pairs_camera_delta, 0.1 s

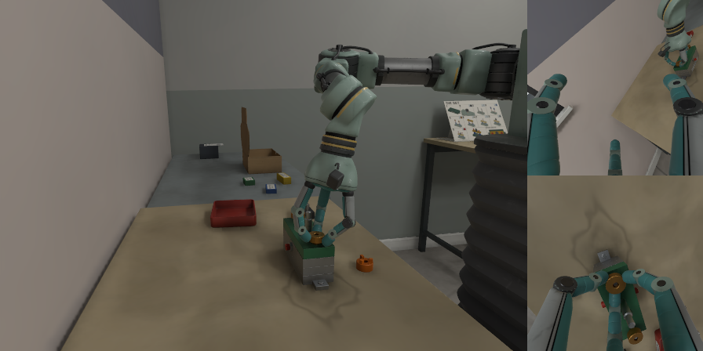R 96 107 624, -20 97 14, -78 -24 58, 24, tips 0 -20 145, 18 10 146, -18 10 145. L 273 -42 208, -89 2 46, 46 0 89, 142, tips 0 82 147, 71 -41 147, -71 -41 147. Base. Camera 337, -2 -97 -23

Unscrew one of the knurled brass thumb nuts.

R: position x=+0 y=-1 z=+1 rotation rx=-0.3 ry=+1.4 rz=+0.6 grip=-14 thumb thumb_x=+0 thumb_y=+2 thumb_z=-1 index index_x=-2 index_y=-1 index_z=-1 middle middle_x=+2 middle_y=-1 middle_z=-1 | L: position x=+0 y=+0 z=+0 | base forward=+0 left=+0 turn_left=+0.0
